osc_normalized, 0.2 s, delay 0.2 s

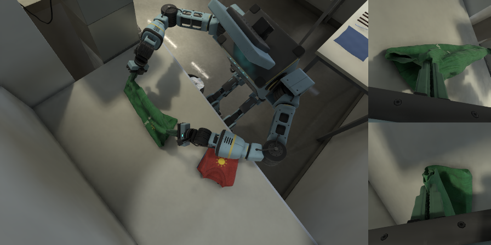R 661 -328 116, 53 -1 -85, -85 -1 -53, 3. L 652 66 119, 48 -68 -56, -43 -73 53, 2. Base. Camera 855 373 1117, -28 -29 -92, -83 55 8

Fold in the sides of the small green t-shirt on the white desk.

[-0.097, -0.004, -0.058, 0.002, -0.071, 0.000, 1.00, -0.101, -0.004, -0.069, 0.006, 0.000, 0.015, 0.98, 0.000, 0.000, 0.000]
